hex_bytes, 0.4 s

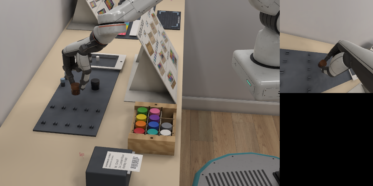R -205 773 1459, -5 100 2, -78 -5 62, 13, tips 21 41 177, 22 89 178, 9 63 95, -14 58 84, -30 58 76. Base. Camera 859, 1 49 87, 100 -2 0

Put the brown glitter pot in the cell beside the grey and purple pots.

72A3907597FD805845FFF8008008008008008008028097D08018177E37FC80F7E6800800800
